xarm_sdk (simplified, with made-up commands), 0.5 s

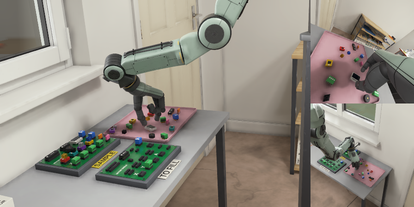R 478 212 52, 0 -3 -100, -9 -100 3, 20, tips 19 29 149, 20 84 150, 8 52 89, -13 48 79. Camera -623 1045 576, 75 -58 -32, -64 -77 -9
arm.set_servo_cartesian([478.1, 211.8, 52.0, 178.2, 0.1, -5.0])
arm.set_gripper_position(150)
arm.move_thumb(19.3, 28.7, 149.1)
arm.move_index(20.2, 83.9, 149.7)
arm.move_middle(7.8, 52.4, 89.1)
arm.move_ring(-13.4, 48.3, 79.4)

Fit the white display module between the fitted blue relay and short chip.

arm.set_servo_cartesian([485.1, 210.3, 24.7, 178.6, -0.2, -5.1])
arm.set_gripper_position(89)
arm.move_thumb(19.3, 35.5, 148.5)
arm.move_index(20.2, 79.9, 149.7)
arm.move_middle(7.4, 51.9, 89.2)
arm.move_ring(-13.4, 48.3, 79.5)
